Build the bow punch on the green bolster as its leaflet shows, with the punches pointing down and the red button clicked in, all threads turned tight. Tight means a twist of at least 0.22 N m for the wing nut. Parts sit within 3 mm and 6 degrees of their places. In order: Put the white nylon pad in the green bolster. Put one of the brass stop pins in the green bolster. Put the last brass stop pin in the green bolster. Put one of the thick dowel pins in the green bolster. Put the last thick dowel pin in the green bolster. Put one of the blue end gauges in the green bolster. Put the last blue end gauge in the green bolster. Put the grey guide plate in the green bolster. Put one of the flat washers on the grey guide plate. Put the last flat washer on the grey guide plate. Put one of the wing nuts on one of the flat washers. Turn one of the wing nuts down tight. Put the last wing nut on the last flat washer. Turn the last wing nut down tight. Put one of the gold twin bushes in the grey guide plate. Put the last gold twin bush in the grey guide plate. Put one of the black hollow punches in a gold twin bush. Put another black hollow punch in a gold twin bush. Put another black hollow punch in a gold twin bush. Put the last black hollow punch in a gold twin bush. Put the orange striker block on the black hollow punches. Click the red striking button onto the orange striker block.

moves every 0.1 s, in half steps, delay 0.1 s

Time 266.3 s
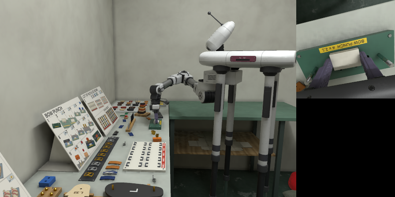C511 R515622675503600498494498400059e572548743

R501504498504502505500
R501502498501500503500
hold
R500502500
R500502500500500500500
R500502500500500500510
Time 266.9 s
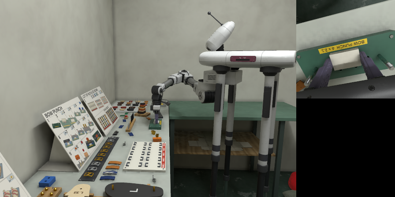C511 R515623675499600501493501400059e572546743

R500502500500500500509
hold
hold
hold
R500488500
R500470500500500500460
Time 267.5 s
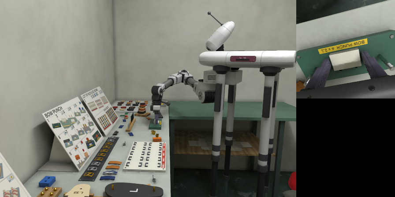C511 R515623675499600501493501400068e572546743

R479448493500500500460
R447434484500500500468
R411448472
R382476463
R368496458
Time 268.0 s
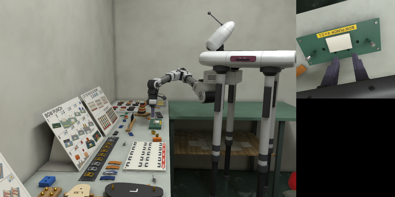C511 R503610671499600501493501400024e560542735

R365502457
R378502461500498500500
R397502469
R428508478
R458514489
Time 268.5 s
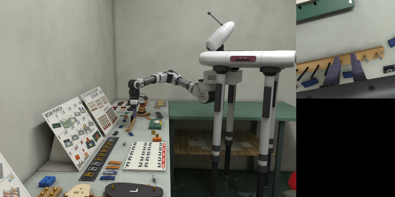C511 R473610661501600500494500400022e539546720

R481514497
hold
hold
hold
R499510497
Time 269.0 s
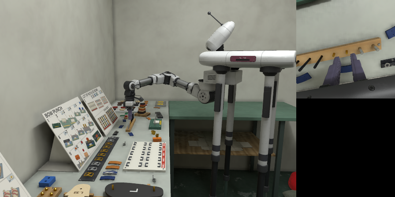C511 R469612660500600500494500400022e537547718

R497522496502502501500
R498538495
R497546496500502500500
R499540497
R500526500
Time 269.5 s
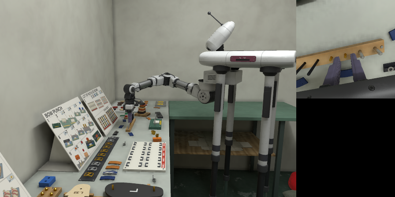C511 R469620659500600501493501400022e536551718

R500512500
hold
hold
R500498500500500500478
hold
R500500500
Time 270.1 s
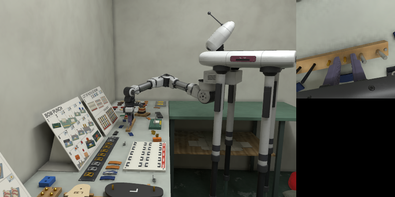C511 R468622659500600501493501400022e535552718

hold
hold
hold
hold
hold
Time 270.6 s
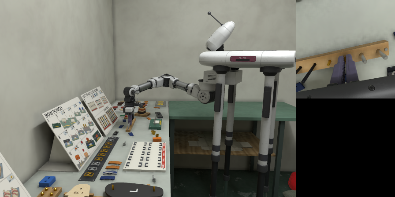C511 R468622659500600501493501400005e535552718

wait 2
R500486500
R501468498
R506436501
R518418505
R554428517
